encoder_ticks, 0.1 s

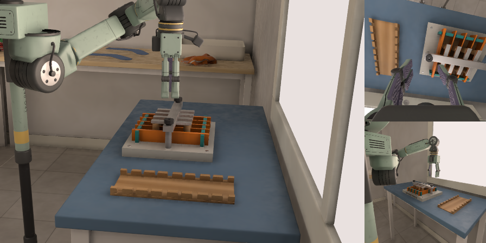R joints -62 107 63 119 -118 -103 105, 591 -17 196, 1 0 -100, -17 98 0, 60. Torso joints 604. Base. Camera 728 -1208 468, -8 95 -29, 99 9 4
1346,3266,2770,3405,703,875,3244,60,604,0,0,2048

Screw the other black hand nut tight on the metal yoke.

1392,3303,2755,3363,668,862,3215,60,604,0,0,2048
